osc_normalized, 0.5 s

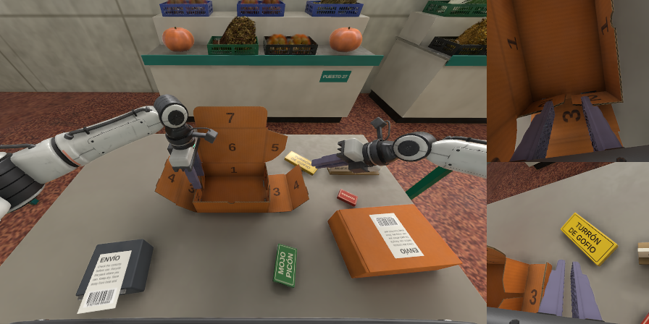R 550 -263 100, 47 46 -75, -3 -84 -54, 10. L 493 152 86, 0 -5 -100, -100 1 0, 43. Base. Head 0 48. Camera 145 -1 555, 67 0 -74, 0 -100 0

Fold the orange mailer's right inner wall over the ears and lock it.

[-0.023, 0.327, -0.386, 0.037, 0.095, 0.102, 1.00, 0.000, 0.000, 0.000, 0.000, 0.000, 0.000, 0.30, 0.000, 0.000, 0.000, 0.000, 0.000]
